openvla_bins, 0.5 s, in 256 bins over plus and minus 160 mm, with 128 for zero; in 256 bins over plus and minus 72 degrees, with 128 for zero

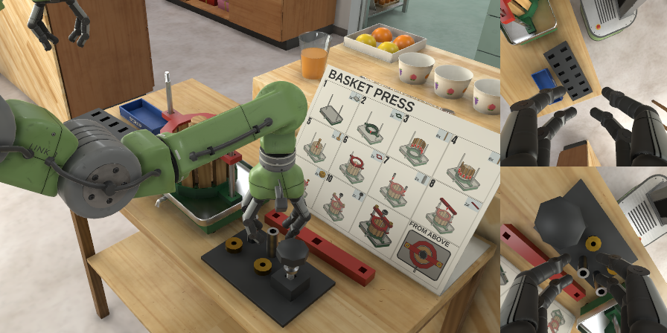R 43 115 940, -1 82 58, -100 4 -7, 36, tips 19 -26 146, 18 26 147, -18 26 147, -18 -26 146. L -415 -282 1147, -1 82 58, -95 18 -27, 53, tips 18 34 147, 18 -34 147, -18 -18 147, -18 19 147. Base. Camera 728, 1 -81 -58

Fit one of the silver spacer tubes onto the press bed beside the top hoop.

129 134 132 128 128 128 73 128 128 128 128 128 128 128 128 128 128 128 128 128 128 128 128 128 128 107 128 128 128 128 128 128 128 128 128 128 128 128 128 128 128
